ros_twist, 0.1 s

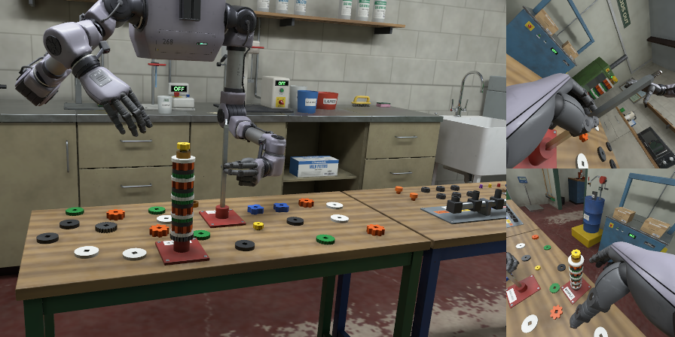R 483 -317 323, -18 41 -89, 95 31 -5, 96, tips 15 -12 123, 26 105 124, 5 106 125, -16 106 122, -40 102 103. L 394 1 163, -17 -98 3, -98 17 -2, 7, tips 15 -35 124, 21 -57 125, 5 -57 125, -12 -43 55, -28 -39 51. Base. Camera 1566 -651 493, -82 52 -24, 52 85 6

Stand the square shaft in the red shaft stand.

right_twist: {linear: {x: 0.000, y: 0.000, z: 0.000}, angular: {x: 0.00, y: 0.00, z: 0.00}}
right_gripper: {position: 0.096}
right_thumb: {thumb_x: 0.000, thumb_y: 0.000, thumb_z: 0.000}
right_index: {index_x: 0.000, index_y: 0.000, index_z: 0.000}
right_middle: {middle_x: 0.000, middle_y: 0.000, middle_z: 0.000}
right_ring: {ring_x: 0.000, ring_y: 0.000, ring_z: 0.000}
right_little: {little_x: 0.000, little_y: 0.000, little_z: 0.000}
left_twist: {linear: {x: 0.004, y: -0.002, z: -0.020}, angular: {x: 0.00, y: 0.00, z: 0.00}}
left_gripper: {position: 0.000}
left_thumb: {thumb_x: 0.000, thumb_y: 0.000, thumb_z: 0.000}
left_index: {index_x: 0.000, index_y: 0.000, index_z: 0.000}
left_middle: {middle_x: 0.000, middle_y: 0.000, middle_z: 0.000}
left_ring: {ring_x: 0.000, ring_y: 0.000, ring_z: 0.000}
left_little: {little_x: 0.000, little_y: 0.000, little_z: 0.000}
cmd_vel: {linear: {x: 0.000, y: 0.000}, angular: {z: 0.00}}
